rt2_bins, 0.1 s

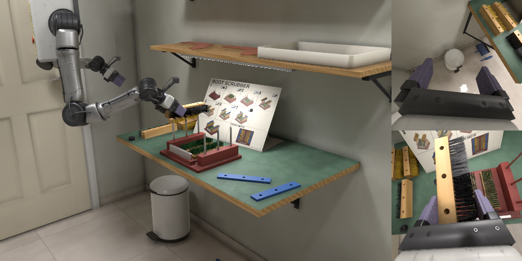R 430 -464 200, 74 19 -64, 26 -97 0, 69. L 357 288 205, 72 -26 -64, -35 -94 0, 92. Base. Camera -114 -1994 638, 36 88 -31, 92 -39 -3

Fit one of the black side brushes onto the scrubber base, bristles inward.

0 129 128 126 129 128 128 99 128 128 128 128 128 128 6 128 128 128
